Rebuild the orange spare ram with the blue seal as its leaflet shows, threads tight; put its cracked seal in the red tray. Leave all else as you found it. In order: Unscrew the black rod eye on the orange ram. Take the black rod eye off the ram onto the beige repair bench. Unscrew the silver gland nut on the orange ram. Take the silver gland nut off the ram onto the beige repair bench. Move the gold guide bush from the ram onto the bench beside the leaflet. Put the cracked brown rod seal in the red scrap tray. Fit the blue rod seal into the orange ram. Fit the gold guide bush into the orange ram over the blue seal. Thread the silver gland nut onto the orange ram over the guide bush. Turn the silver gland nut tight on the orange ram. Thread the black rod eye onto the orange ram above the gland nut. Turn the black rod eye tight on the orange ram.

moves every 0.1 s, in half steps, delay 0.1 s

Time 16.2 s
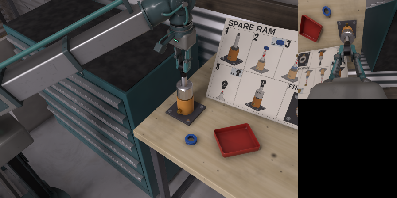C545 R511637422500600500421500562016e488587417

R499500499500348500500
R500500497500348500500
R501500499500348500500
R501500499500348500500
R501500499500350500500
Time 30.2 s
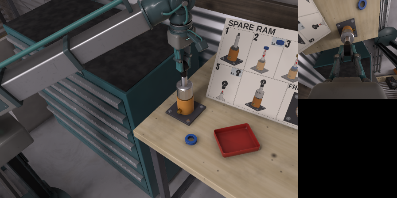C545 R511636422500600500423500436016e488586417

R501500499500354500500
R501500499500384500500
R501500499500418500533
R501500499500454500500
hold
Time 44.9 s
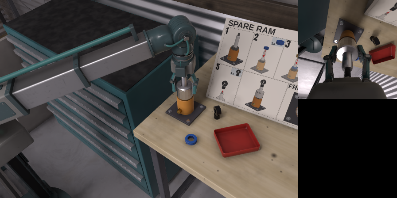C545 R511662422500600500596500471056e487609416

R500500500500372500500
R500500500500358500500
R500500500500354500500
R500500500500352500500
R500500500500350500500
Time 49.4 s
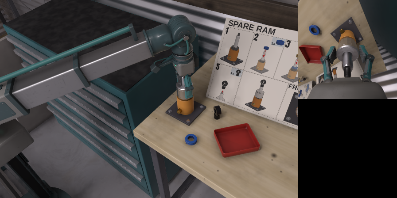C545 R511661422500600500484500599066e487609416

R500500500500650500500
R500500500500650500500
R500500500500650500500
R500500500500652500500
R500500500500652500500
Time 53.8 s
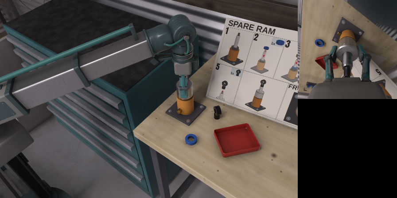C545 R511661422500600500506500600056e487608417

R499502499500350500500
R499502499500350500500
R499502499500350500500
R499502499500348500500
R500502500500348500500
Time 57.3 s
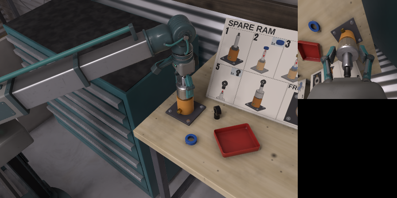C545 R511661422500600500474500596066e487608417

R500500500500650500500
R500500500500652500500
R500500500500652500500
R500500500500652500500
R500500500501650499500
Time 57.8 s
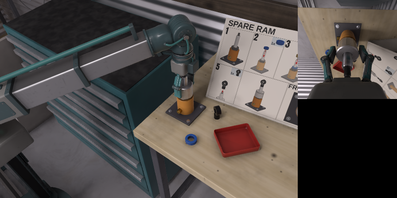C545 R511661422500600500570500571066e487608417

R500500500501650499500
R500500500500650500500
R500500500500652500500
R500500500500652500500
R500500500500652500500
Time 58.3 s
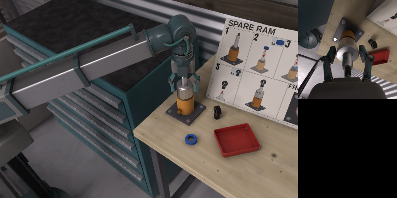C545 R511661422500600500597500475066e487608416

R500500500500644500500
R500500500500606500500
R500500500500562500500
hold
hold
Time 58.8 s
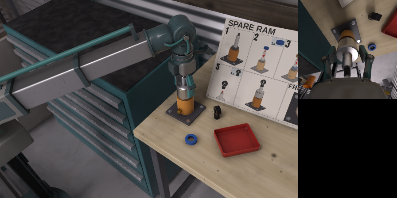C545 R511661422500600500545500410066e487608416

hold
R500500500500500500460
R500500500500500500460
R500500500500500500460
hold
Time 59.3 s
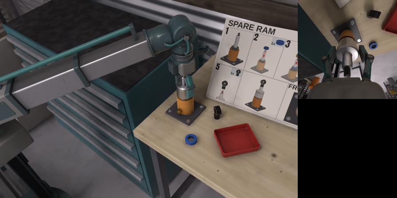C545 R511661422500600500541500409062e487608416

R500500500500500500460
R500500500500500500490
R500500500500500500490
R500500500500500500490
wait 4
R500500500500454500500
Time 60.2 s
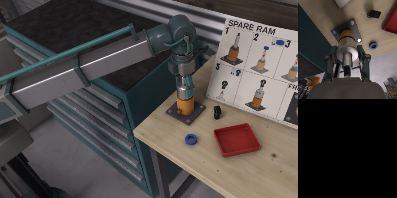C545 R511661422500600500541500409055e487608416

R500500500500408500500
R500500500500372500500
R500500500500358500500
R500500500500352500500
R500500500500350500500
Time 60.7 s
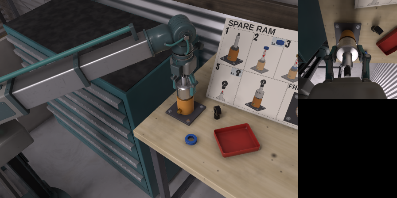C545 R511661422500600500584500446055e487608416

R500500500500350500500
R500500500500350500500
R500500500500350500500
R500500500500350500500
R500500500500350500500
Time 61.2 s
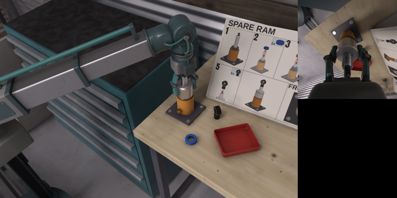C545 R511661422500600500589500545055e487608417

R500500500500350500500
R500500500500350500500
R500500500500350500500
R500500500500350500500
R500500500500350500500
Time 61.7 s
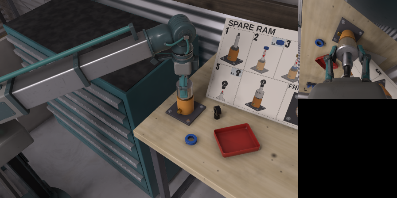C545 R511661422500600500507500600055e487608417

R499500499500350500500
R499500499500348500500
R499500499500348500500
R499500499500350500500
R499500499500350500500
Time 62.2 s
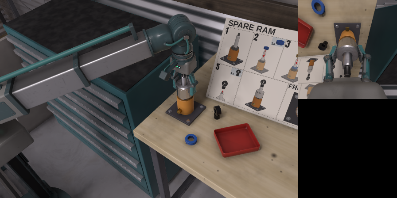C545 R511661422500600500417500556055e487608416

R500500500500350500500
R500500500500350500500
R501500499500350500500
R501500499500350500500
R501500499500350500500
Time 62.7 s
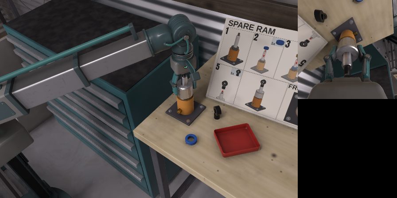C545 R511661422500600500410500457055e487608416

R501500499500350500500
R501500499500356500500
R501500499500390500500
R501500499500430500511
R500500500500464500500
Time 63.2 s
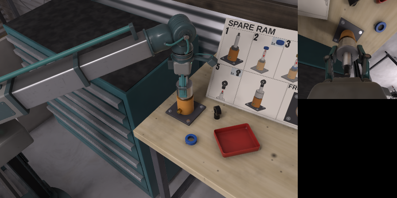C545 R511661422500600500486500401055e487608416

hold
hold
R500500500500506500500
R500500500500546500500
R500500500500592500500
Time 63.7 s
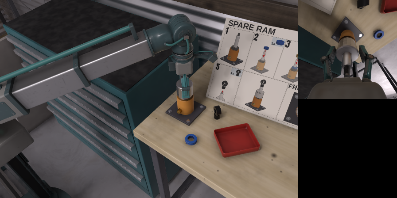C545 R511661422500600500501500400066e487608416

R500500500500626500500
R500500500500642500500
R500500500500648500500
R500500500500650500500
R500500500500652500500
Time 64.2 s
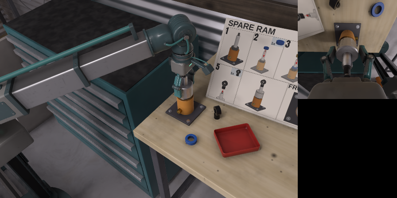C545 R511661422500600500430500429066e487608416

R500500500500652500500
R500500500500652500500
R500500500500650500500
R500500500500650500500
R500500500500650500500
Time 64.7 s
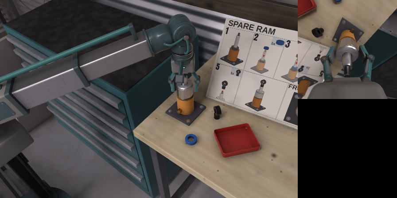C545 R511661422500600500403500526066e487608416

R500500500500652500500
R500500500500652500500
R500500500500652500500
R500500500500650500500
R500500500500650500500
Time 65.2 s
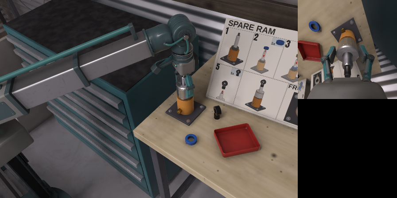C545 R511661422500600500474500597066e487608416

R500500500500650500500
R500500500500650500500
R500500500500652500500
R500500500500652500500
R500500500500652500500
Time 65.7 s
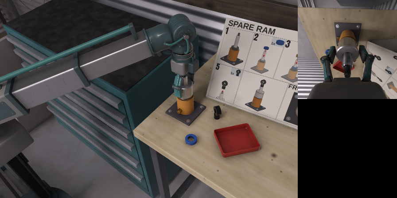C545 R511661422500600500570500571066e487608417

R500500500501650499500
R500500500501650499500
R500500500500650500500
R500500500500652500500
R500500500500652500500
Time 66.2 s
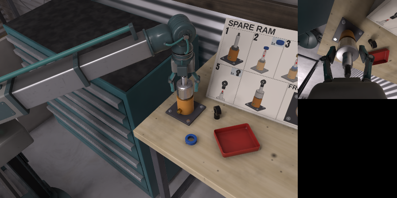C545 R511661422500600500597500475066e487608416

R500500500500644500500
R500500500500606500500
R500500500500562500500
hold
R500500500500510500500
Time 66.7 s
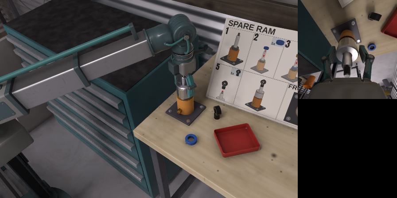C545 R511661422500600500545500411066e487608416

hold
R500500500500500500460
R500500500500500500460
R500500500500500500460
R500500500500500500460
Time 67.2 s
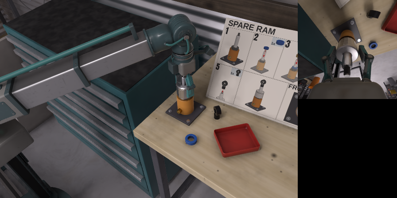C545 R511661422500600500541500409060e487608416

R500500500500500500490
R500500500500500500490
R500500500500500500490
hold
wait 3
R500500500500456500500
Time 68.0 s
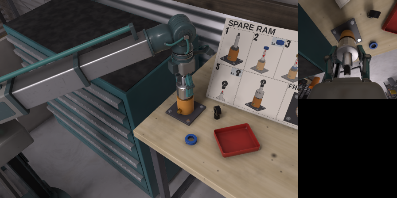C545 R511661422500600500541500409056e487608416

R500500500500412500500
R500500500500378500500
R500500500500366500500
R500500500500362500500
R500500500500360500500
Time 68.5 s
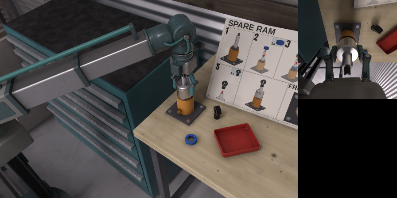C545 R511660422500600500583500444056e487608416

R500500500500360500500
R500500500500358500500
R500500500500358500500
R500500500500358500500
R500500500500358500500
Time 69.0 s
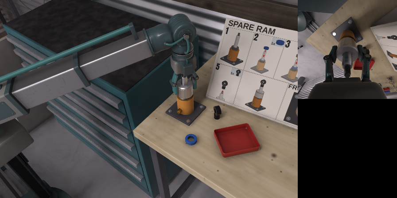C545 R511660422500600500593500537056e487608417

R500500500500358500500
R500500500500360500500
R500500500500360500500
R500500500500358500500
R500500500500358500500
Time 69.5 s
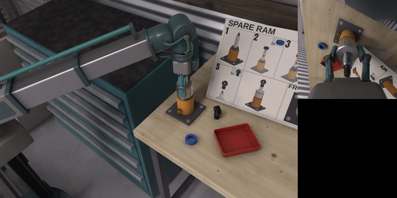C545 R511660422500600500522500598056e487608417

R500500500500358500500
R499500499500358500500
R499500499500358500500
R499500499500360500500
R499500499500360500500
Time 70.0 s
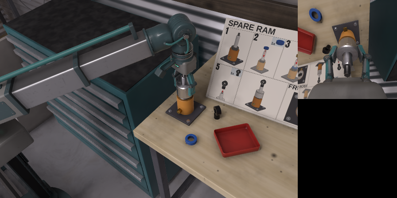C545 R511660422500600500431500572056e487608416

R500500500500360500500
R500498500500358500500
R500498500500358500500
R501496499500358500500
R501496499500358500500
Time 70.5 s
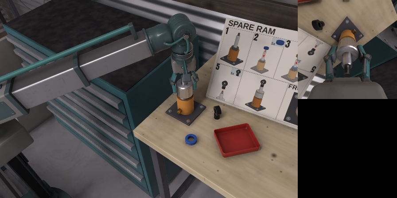C545 R511660422500600500401500483056e487608416

R501494499500358500500
R501494499500358500500
R500492500500358500500
R500492500500366500500
R500492500500402500500
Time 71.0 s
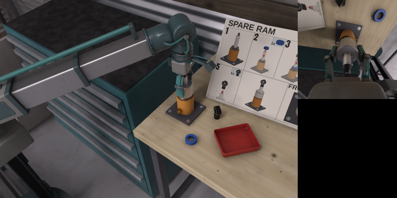C545 R511660422500600500459500409056e487607416

hold
hold
hold
hold
hold
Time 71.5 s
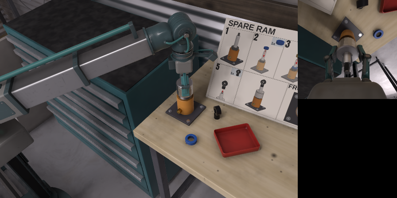C545 R511659422500600500501500400056e487607416

R500482500
R500460500
R500430500
R500408500
R500394500
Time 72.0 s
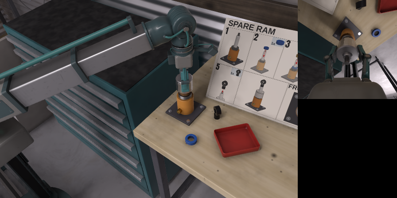C545 R511652422500600500501500400056e487602416

R500392500
R500408500
R500430500
R500458500
hold
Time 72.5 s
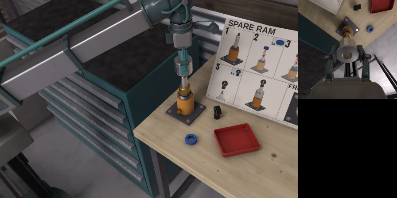C545 R511634422500600500501500400056e488585416

hold
hold
hold
R485498487500502500500
R468500469500506500500
R443502444500510500500
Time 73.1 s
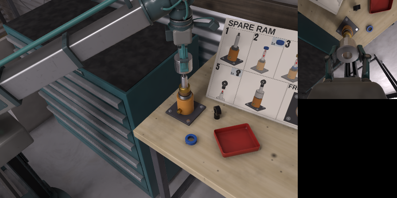C545 R511632421500600500501500400056e488583416

R425508428500516500500
R414530419500520500500
R416554420500524500500
R431586436499524501500
R451610453499524501500
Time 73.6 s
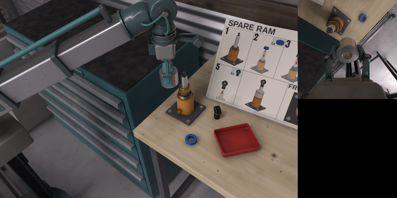C545 R497636408500600501490501401056e474587404

R471626472499522501500
R485636487500522500500
R494638495499522499500
R499636499499520499500
R500622500500514500500
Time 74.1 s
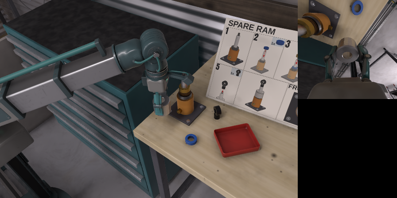C545 R491661402499600500474500403056e467609399

R500602500500510500500
R500578500
R500556500501502499518
R500534500
hold
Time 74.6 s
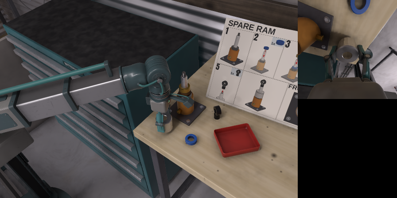C545 R491681402500600500467500406056e466626399

R500506500500500500500
R500502500
hold
hold
hold
R500480500
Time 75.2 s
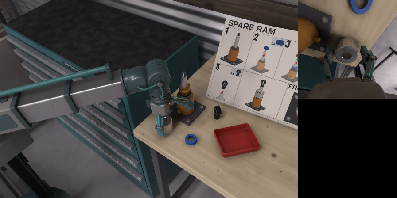C545 R491683402500600500467500406074e466628398

R500454500
R500420500
R500392500
R500372500
R500362500500500500481
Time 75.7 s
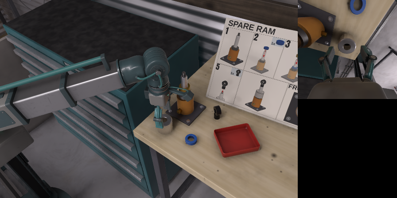C545 R491670402500600500467500406074e466619399

R501356501
R504356504
R518362519
R538376536
R562408560
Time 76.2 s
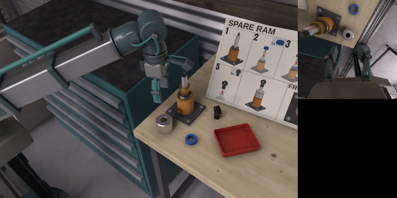C545 R492642403500600500467500406055e468595399

R583444579
R590486588
R589524584
R565570563
R538604536
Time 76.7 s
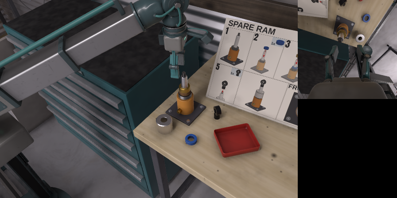C545 R508635418500600500467500406055e483585412

R515614516
R503606505
R500584503
R500562500
R500536500
